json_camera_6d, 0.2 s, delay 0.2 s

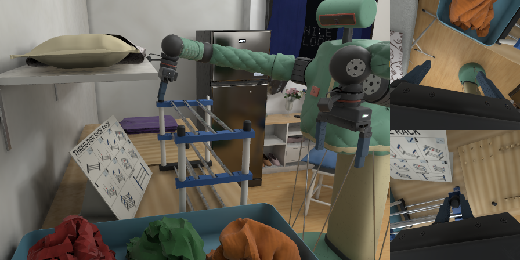R -141 -138 1304, -25 94 24, -23 -29 93, 23. L 347 56 766, 1 95 30, -40 -27 88, 110. Base. Camera 590, -1 -95 -30
{"right": {"position": [-0.141, -0.138, 1.304], "rotation": [-0.942, -0.177, -0.286, -0.227, -0.293, 0.929], "gripper": 0.023}, "left": {"position": [0.347, 0.056, 0.766], "rotation": [-0.917, 0.126, -0.378, -0.398, -0.273, 0.876], "gripper": 0.110}, "base": [0.000, 0.000, 0.000]}

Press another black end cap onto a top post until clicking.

{"right": {"position": [-0.140, -0.135, 1.306], "rotation": [-0.942, -0.175, -0.285, -0.227, -0.294, 0.929], "gripper": 0.000}, "left": {"position": [0.347, 0.056, 0.766], "rotation": [-0.917, 0.125, -0.378, -0.398, -0.274, 0.876], "gripper": 0.110}, "base": [0.000, 0.000, 0.000]}
